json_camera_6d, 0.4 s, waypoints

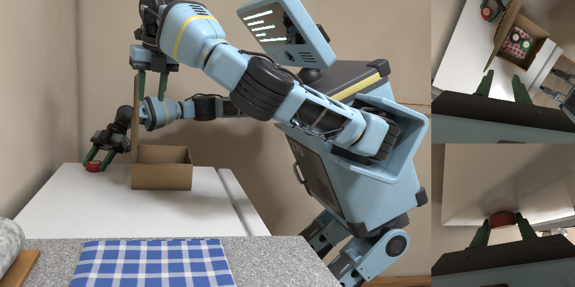R -388 70 1029, -32 78 -54, 93 17 -32, 53. L -164 -121 817, -19 86 47, 90 -4 44, 40. Base. Camera 1225, 9 -96 -25
{"right": {"position": [-0.388, 0.070, 1.029], "rotation": [0.154, 0.604, 0.782, 0.933, 0.171, -0.316], "gripper": 0.053}, "left": {"position": [-0.164, -0.121, 0.817], "rotation": [-0.399, -0.501, 0.768, 0.898, -0.043, 0.438], "gripper": 0.040}, "base": [0.000, 0.000, 0.000]}

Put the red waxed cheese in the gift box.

{"right": {"position": [-0.388, 0.070, 1.030], "rotation": [0.154, 0.604, 0.782, 0.933, 0.171, -0.316], "gripper": 0.040}, "left": {"position": [-0.205, -0.114, 0.793], "rotation": [-0.136, -0.505, 0.852, 0.981, 0.052, 0.187], "gripper": 0.040}, "base": [0.000, 0.000, 0.000]}
